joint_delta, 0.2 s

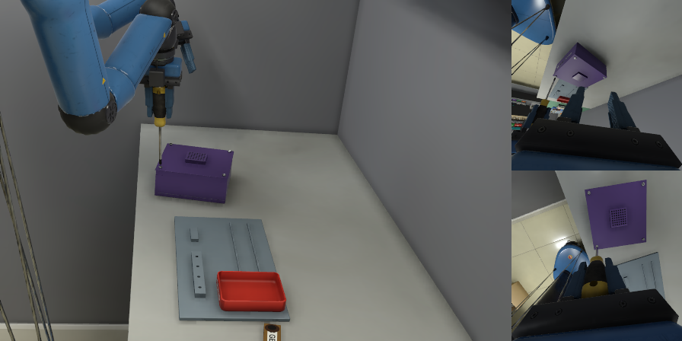R joints -43 18 100 -1 -110 164, 430 109 221, 11 9 -99, 85 -52 5, 31. L joints 27 32 74 39 -113 -101, 588 329 247, 11 -59 -80, 99 7 9, 44. Torso joints 842. Base. Camera -185 -1236 735, 51 76 -40, 85 -51 11

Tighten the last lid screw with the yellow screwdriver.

R500502504505492270469 B500500500
